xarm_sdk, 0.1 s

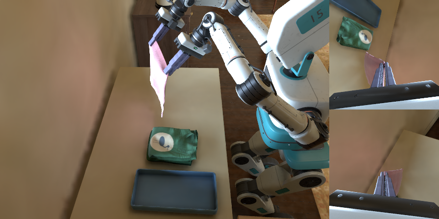R 651 -231 1107, 63 16 -76, -69 -34 -64, 3. L 563 -2 1120, 64 13 -76, 68 36 64, 8. Base. Camera 495 862 1790, 7 -69 -72, -100 -6 -5
right.set_servo_cartesian([651.3, -231.4, 1107.3, -140.0, -5.9, -68.9])
right.set_gripper_position(20)
left.set_servo_cartesian([563.0, -2.0, 1119.8, 139.9, 8.3, 110.9])
left.set_gripper_position(52)
base.move(0.0, 0.0, 0.0)

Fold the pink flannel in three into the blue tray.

right.set_servo_cartesian([651.1, -231.6, 1107.3, -140.0, -6.0, -68.8])
right.set_gripper_position(5)
left.set_servo_cartesian([562.9, -1.9, 1119.8, 139.9, 8.2, 110.9])
left.set_gripper_position(39)
base.move(0.2, 0.0, 0.0)
